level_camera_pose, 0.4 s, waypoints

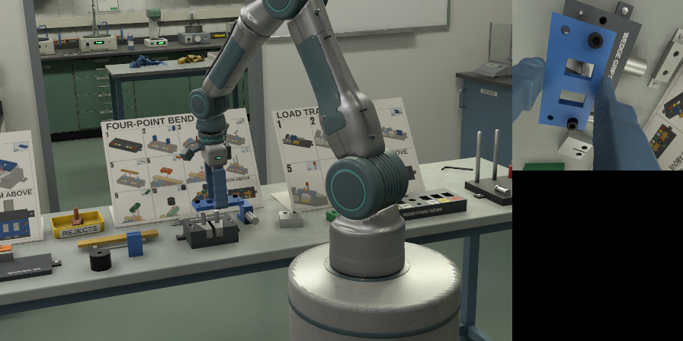R -126 530 1625, -1 100 9, -30 -8 95, 56. Base. Camera 637, -1 28 96, 100 4 0
R468632656499600509470492595056 B500500500

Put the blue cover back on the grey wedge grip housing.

R463635656499600508470492595045
